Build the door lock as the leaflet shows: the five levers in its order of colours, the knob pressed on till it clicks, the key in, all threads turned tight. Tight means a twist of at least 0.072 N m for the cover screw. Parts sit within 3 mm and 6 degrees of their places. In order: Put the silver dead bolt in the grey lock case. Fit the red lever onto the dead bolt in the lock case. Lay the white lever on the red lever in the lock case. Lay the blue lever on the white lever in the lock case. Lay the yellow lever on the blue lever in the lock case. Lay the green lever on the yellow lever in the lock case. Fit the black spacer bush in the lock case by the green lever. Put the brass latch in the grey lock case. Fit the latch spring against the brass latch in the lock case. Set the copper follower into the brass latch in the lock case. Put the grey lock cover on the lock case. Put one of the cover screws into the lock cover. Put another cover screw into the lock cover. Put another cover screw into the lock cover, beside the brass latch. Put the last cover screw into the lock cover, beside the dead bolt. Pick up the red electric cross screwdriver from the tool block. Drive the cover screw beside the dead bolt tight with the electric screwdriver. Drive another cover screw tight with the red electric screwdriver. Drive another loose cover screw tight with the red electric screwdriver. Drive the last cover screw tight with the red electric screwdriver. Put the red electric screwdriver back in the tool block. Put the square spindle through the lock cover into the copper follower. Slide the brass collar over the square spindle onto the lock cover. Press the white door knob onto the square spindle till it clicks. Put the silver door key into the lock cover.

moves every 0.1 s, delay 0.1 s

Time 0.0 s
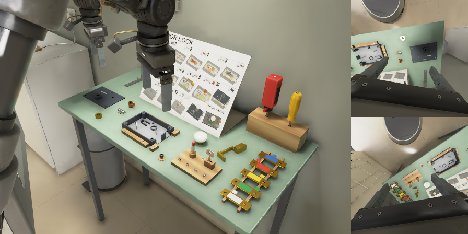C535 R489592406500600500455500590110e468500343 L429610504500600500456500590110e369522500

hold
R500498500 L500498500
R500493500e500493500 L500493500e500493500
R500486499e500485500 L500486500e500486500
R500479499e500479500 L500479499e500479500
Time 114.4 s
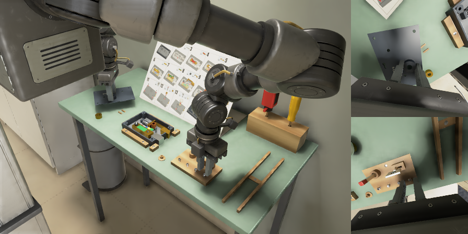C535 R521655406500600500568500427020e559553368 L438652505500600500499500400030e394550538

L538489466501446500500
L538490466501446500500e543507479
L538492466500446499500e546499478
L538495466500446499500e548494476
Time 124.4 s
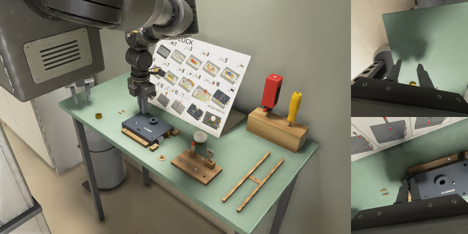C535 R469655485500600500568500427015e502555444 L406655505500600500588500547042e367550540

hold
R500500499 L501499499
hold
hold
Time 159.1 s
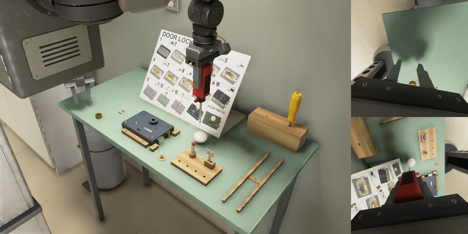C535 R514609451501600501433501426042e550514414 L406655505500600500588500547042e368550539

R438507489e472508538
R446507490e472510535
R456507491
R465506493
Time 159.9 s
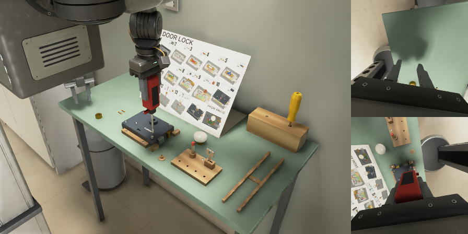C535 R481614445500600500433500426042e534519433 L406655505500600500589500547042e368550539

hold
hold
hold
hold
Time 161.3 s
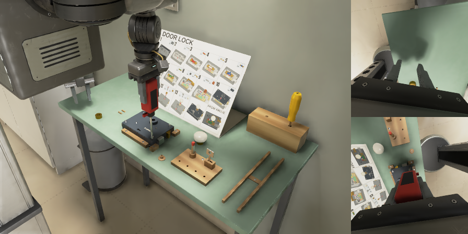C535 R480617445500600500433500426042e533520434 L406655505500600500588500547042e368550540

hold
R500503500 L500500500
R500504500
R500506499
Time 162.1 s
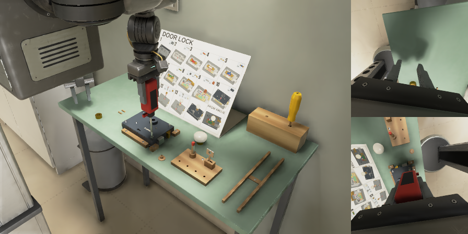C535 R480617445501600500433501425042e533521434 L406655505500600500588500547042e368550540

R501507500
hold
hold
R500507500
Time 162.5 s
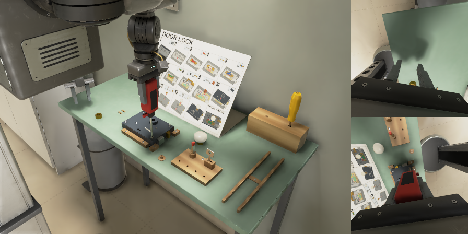C535 R480617445501600500433500425042e533521434 L406655505500600500588500547042e368550540

hold
R500507500
hold
R500507500
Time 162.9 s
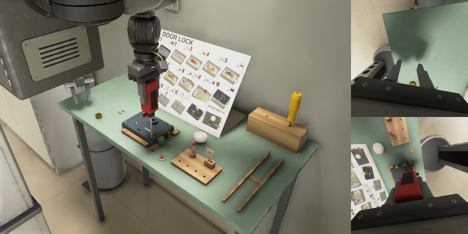C535 R480617445501600500433501425042e533521434 L406655505500600500588500547042e368550540

R501508500
hold
hold
hold
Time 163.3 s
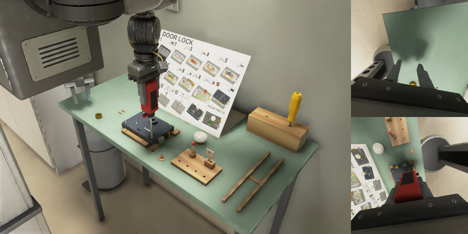C535 R480617445501600500433501425042e533521434 L406655505500600500588500547042e368550540

hold
hold
R500508500
hold
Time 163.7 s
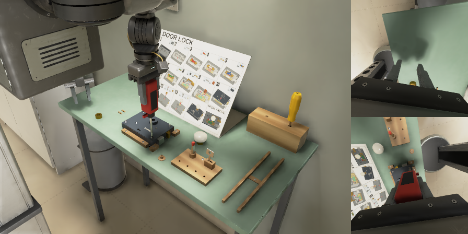C535 R480618445501600500433500425042e533521434 L406655505500600500588500547042e368550540

hold
hold
hold
hold
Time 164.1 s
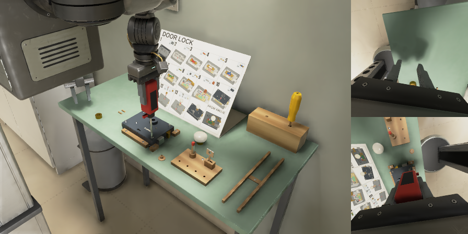C535 R480618445501600500434500425042e533521434 L406655505500600500588500547042e368550540

hold
hold
hold
hold
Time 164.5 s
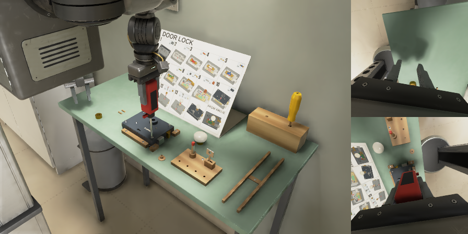C535 R480618445501600500435500424042e533521434 L406655505500600500588500547042e368550540

R501504500500501501500
R501502500500499501500
R501500500500497501500
R500499499501495500500
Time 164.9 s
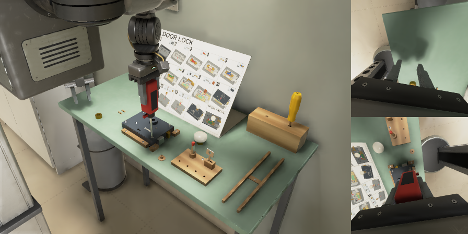C535 R480618445500600500436500423042e533521434 L406655505500600500588500547042e368550540

R500496499
R499494500
R497494503
R493496506
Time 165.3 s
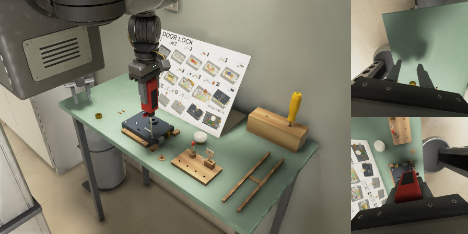C535 R480616445500600501439501421042e533520434 L406655505500600500588500547042e368550540

R488496511500501500500
R481495517500502500500
R474495523500502500500
R468495528500502500500e467497523
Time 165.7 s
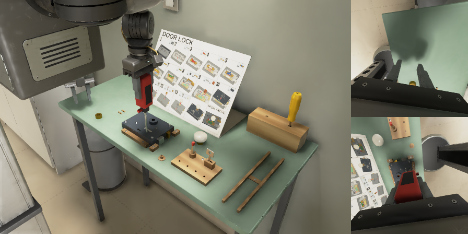C535 R474615451500600500438501422042e528520438 L406655505500600500588500547042e368550540

R466497530500503501500e466498522
R467498530500503501500e466498521
R472499525501503500500e470501516
R477498520501502500500e475501513
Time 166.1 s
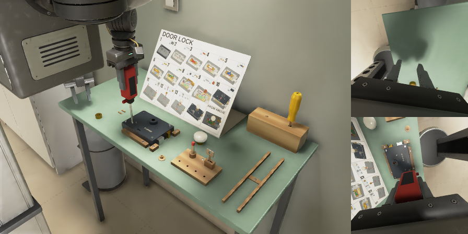C535 R461614463500600500435500424042e515519447 L406655505500600500588500547042e368550539

R485498513
R491499508
hold
R499499500500501500500
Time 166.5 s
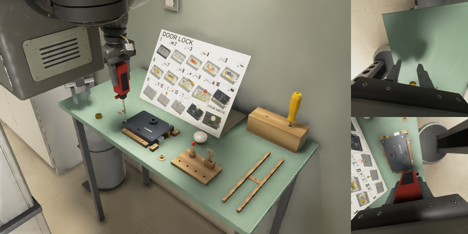C535 R455614468500600500434500425042e507519450 L406655505500600500589500547042e368550540

hold
hold
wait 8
R501501500
R501503500
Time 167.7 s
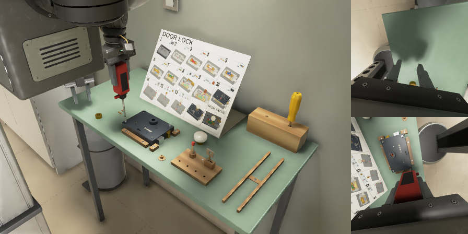C535 R455614468500600500433500426042e507519450 L406655505500600500588500547042e368550540

R501506500
R500508500
R499506499
R500503499
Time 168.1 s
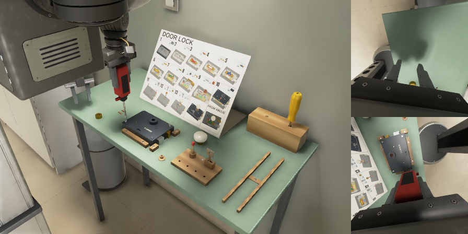C535 R455616468500600500433500426042e507521450 L406655505500600500588500547042e368550540

hold
hold
hold
R501504500
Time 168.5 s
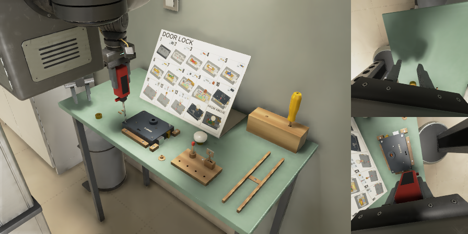C535 R455617468500600500433500426042e506522450 L406655505500600500588500547042e368550540

R501506500
R500507500
R500508500
hold
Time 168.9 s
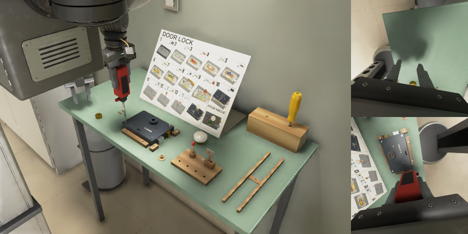C535 R455617468500600500433500426042e506522450 L406655505500600500588500547042e368550540

R501508500
hold
R501508500
hold
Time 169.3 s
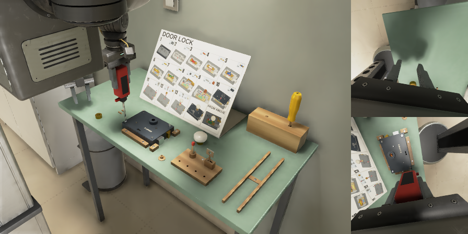C535 R455617468500600500433500426042e506522450 L406655505500600500588500547042e368550540

hold
R501508500
hold
R501508500
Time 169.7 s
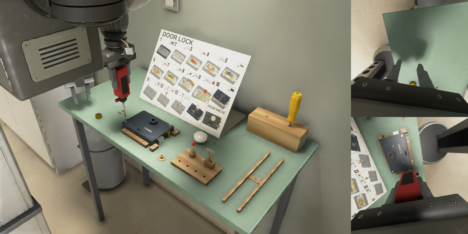C535 R455617468500600500433500426042e506522450 L406655505500600500588500547042e368550540

hold
R501508500
hold
R501509500
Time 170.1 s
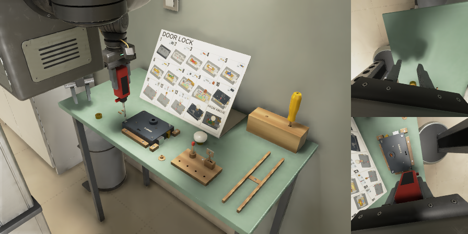C535 R455617468500600500433500426042e506522450 L406655505500600500588500547042e368550540

hold
hold
hold
hold
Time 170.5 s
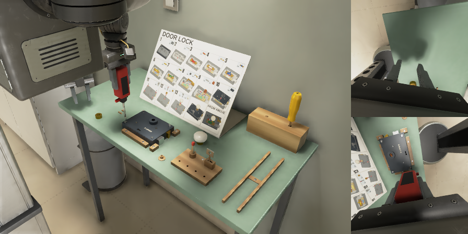C535 R455617468500600500433500426042e506522450 L406655505500600500588500547042e368550540

hold
R501508500
hold
hold
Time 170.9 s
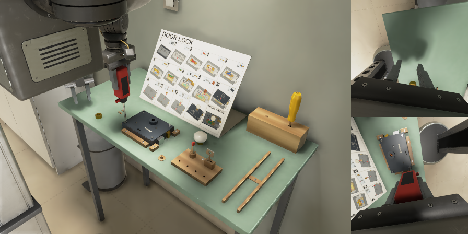C535 R455618468500600500434500425042e506523450 L406655505500600500588500547042e368550540

hold
hold
hold
hold
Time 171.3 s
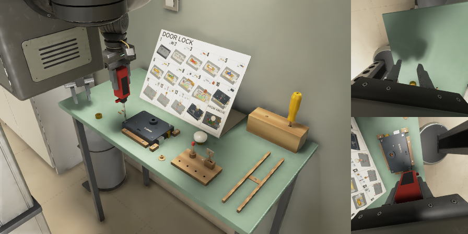C535 R455618468500600500435500424042e506522450 L406655505500600500588500547042e368550540

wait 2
R501505500500500500500
R501502500500498500500
R501500500500496500500
R501499500500495500500
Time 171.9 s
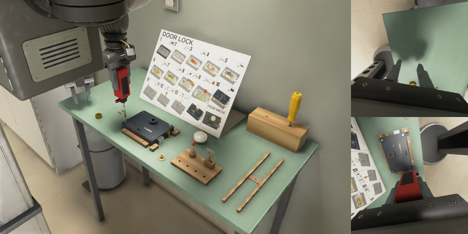C535 R455618468500600500436500423042e506522450 L406655505500600500588500547042e368550540

R500496499500496500500
R500494500
R502494502500500500500
R506496506500501500500
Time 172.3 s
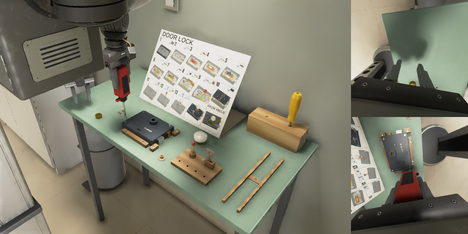C535 R455616469500600500439500420042e507521450 L406655505500600500588500547042e368550540

R512497512500502500500
R516497518500503500500
R519497521500503500500
R521496522501503500500
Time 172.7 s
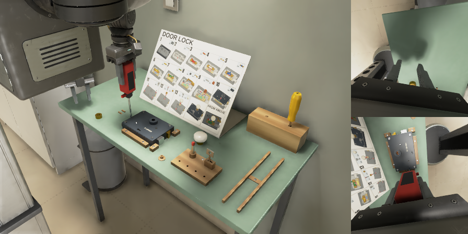C535 R460615474500600500437500423042e509520450 L406655505500600500588500547042e368550540

R520496521501503500500e505492499
R518496520501503500500
R513497515
R509499509500501499500
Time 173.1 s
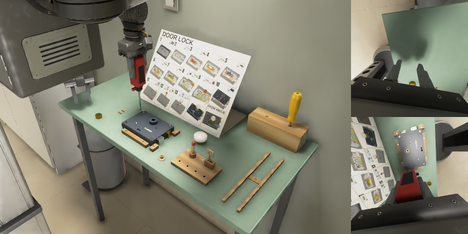C535 R468614483500600500434500425042e510518449 L406655505500600500588500547042e368549539

R504498504500501499500
hold
hold
hold
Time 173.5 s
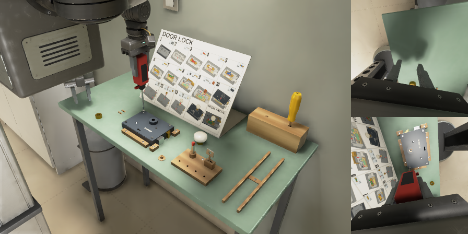C535 R470614485501600500433501426042e510517449 L406655505500600500588500547042e368549539

hold
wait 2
R500501500
R500503499
R500506499
